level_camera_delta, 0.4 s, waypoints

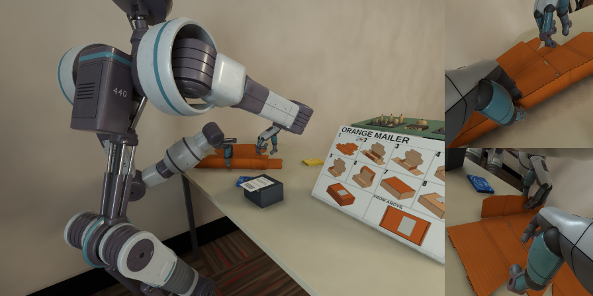R 215 440 1249, -13 99 -4, -94 -14 -31, 34, tips 24 21 139, 23 96 141, 8 54 93. L -3 437 1156, 4 99 16, -26 17 -95, 3, tips 22 -45 153, 30 -67 155, 6 -68 155. Base. Camera 481, -3 29 96, 100 9 0

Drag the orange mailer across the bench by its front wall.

R500500500500500500501t500500500i500500500m500500500 L498500487500500500497t504467486i499520490m501512494 B500500500
